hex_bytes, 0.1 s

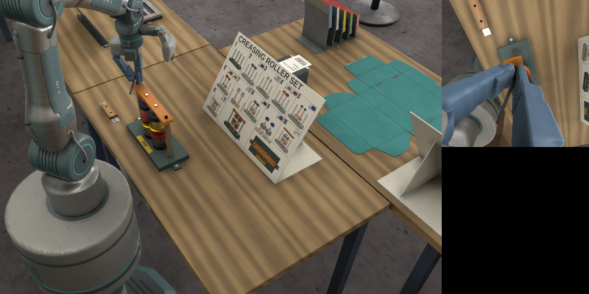R -262 902 1183, 0 100 3, 100 0 -2, 4. Base. Camera 1111, 0 71 70, 100 0 0

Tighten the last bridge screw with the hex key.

8077FD7F57FF7F6819FFF800800800
